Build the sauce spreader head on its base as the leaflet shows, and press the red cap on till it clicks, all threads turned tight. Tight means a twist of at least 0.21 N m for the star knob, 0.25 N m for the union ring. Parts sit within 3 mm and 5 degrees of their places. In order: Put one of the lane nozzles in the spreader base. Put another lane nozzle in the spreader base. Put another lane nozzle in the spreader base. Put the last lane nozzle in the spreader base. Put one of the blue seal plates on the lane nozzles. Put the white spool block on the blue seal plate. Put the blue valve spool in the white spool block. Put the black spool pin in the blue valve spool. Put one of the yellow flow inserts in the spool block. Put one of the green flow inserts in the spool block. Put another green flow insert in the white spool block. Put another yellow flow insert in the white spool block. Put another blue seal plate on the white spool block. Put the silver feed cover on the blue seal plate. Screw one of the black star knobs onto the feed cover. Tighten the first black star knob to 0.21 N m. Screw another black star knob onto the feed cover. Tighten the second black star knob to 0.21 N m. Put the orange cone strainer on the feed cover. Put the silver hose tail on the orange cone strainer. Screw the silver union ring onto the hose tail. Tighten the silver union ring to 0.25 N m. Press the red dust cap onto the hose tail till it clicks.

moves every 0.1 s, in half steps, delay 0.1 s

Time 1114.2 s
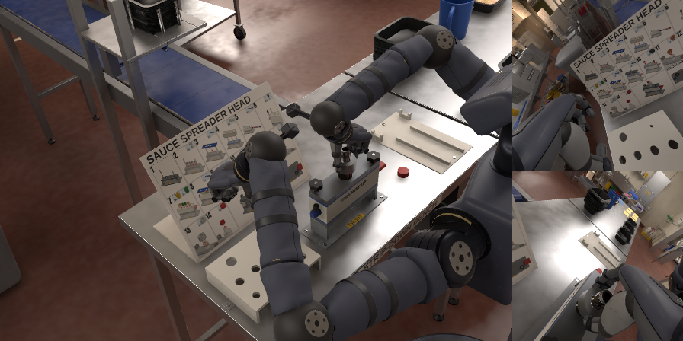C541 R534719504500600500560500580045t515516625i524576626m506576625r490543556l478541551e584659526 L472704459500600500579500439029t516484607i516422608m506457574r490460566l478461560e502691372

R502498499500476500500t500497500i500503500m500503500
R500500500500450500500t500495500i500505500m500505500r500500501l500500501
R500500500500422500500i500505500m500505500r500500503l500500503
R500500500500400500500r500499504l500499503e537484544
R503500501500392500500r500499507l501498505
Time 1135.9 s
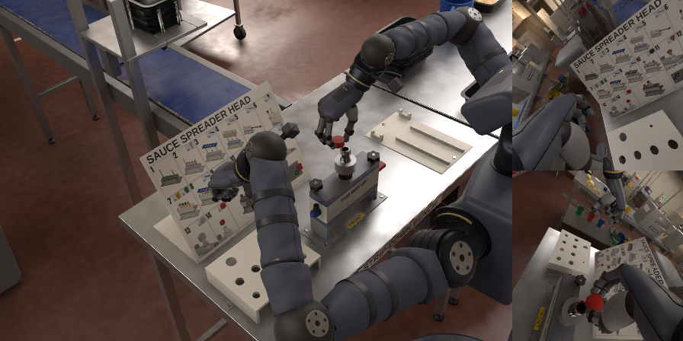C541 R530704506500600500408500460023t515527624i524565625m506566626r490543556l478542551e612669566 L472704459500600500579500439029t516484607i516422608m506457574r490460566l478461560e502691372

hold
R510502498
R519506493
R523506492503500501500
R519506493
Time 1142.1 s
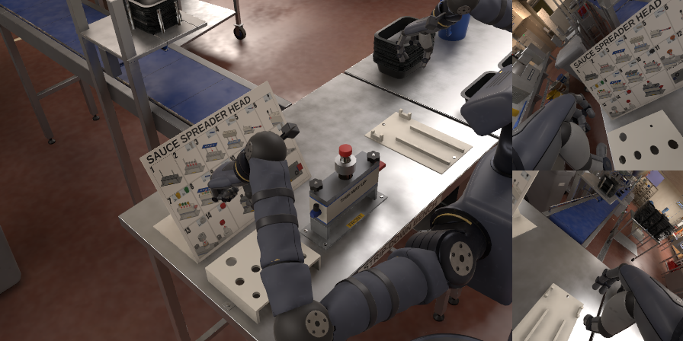C541 R589701585500600500428500570044t515517625i524576626m506576625r490540566l478539559e680689573 L472704459500600500579500439029t516484607i516422608m506457574r490460566l478461560e502691372

R502506506
hold
hold
hold
hold
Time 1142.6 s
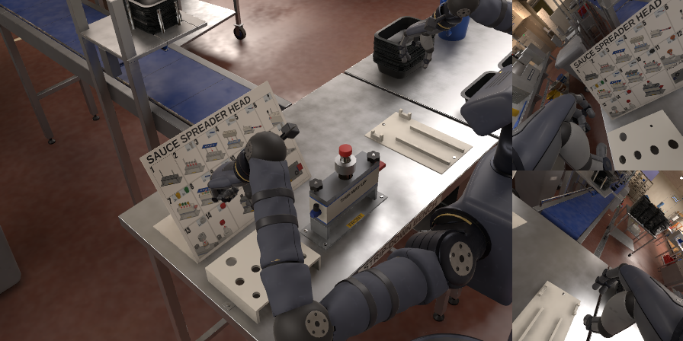C541 R591704589500600500432500574044t515517625i524576626m506576625r490540566l478539559e681691573 L472704459500600500579500439029t516484607i516422608m506457574r490460566l478461560e502691372

hold
hold
hold
hold
hold
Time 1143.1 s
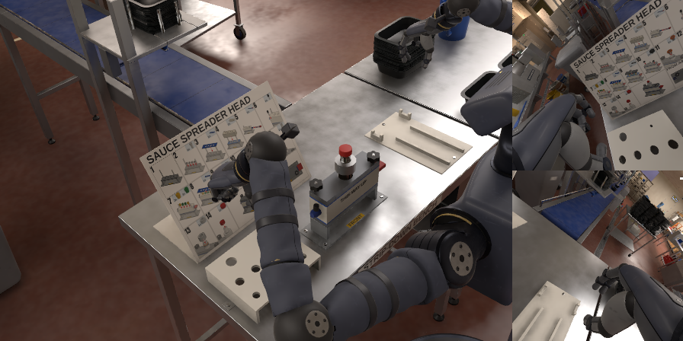C541 R591704588500600500432500574044t515517625i524576626m506576625r490540566l478539559e681691573 L472704459500600500579500439029t516484607i516422608m506457574r490460566l478461560e502691372

done
